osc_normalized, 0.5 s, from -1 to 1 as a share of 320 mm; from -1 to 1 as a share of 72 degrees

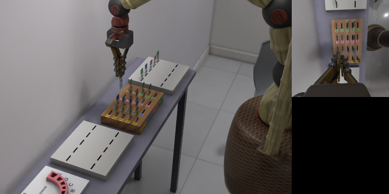R 631 209 210, 0 -2 -100, -95 -30 1, 0. Base. Camera -365 1246 1083, 52 -63 -57, -76 -65 3

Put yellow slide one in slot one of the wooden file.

[-0.020, 0.199, -0.134, 0.000, 0.000, 0.000, 1.00, 0.000, 0.000, 0.000]
